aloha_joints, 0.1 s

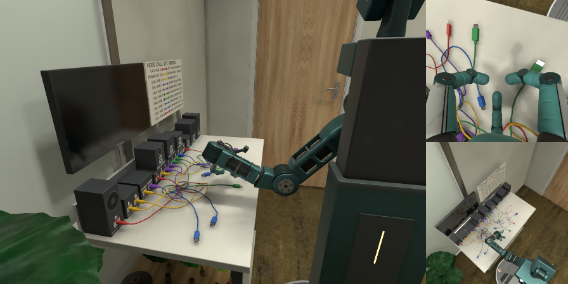R joints -95 34 84 -78 -110 -114, 212 439 46, 50 -7 -86, -85 12 -51, 33, tips 0 -25 137, 22 13 136, -22 13 136. Torso joints 547. Base. Camera -712 284 535, 91 22 -35, 23 -97 -1
[-1.666, 0.587, 1.473, -1.366, -1.927, -1.983, 0.23, 0.000, -0.025, 0.137, 0.022, 0.013, 0.136, -0.022, 0.013, 0.136, 0.547, 0.000, 0.000, 0.000]

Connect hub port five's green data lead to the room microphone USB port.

[-1.678, 0.546, 1.554, -1.356, -1.886, -2.035, 0.23, 0.000, -0.026, 0.137, 0.022, 0.013, 0.136, -0.022, 0.013, 0.136, 0.547, 0.000, 0.000, 0.000]
